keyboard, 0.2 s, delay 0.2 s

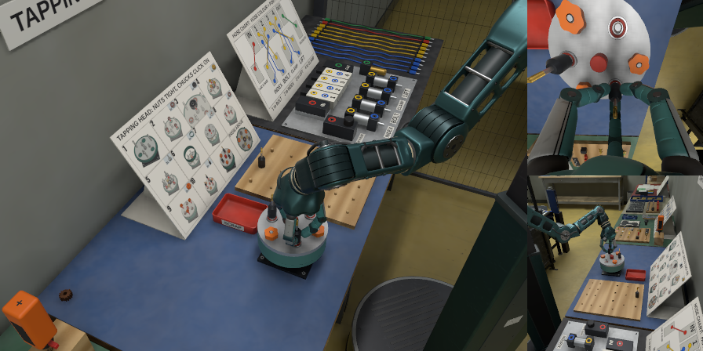R 64 733 619, 0 100 0, 60 0 -80, 17, tips 0 -17 152, 15 9 152, -14 8 152. Base. Camera 846, 0 68 73, 100 1 0

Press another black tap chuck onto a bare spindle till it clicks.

> z11 thumb 0 -4 0 index 4 1 0 middle -5 3 0
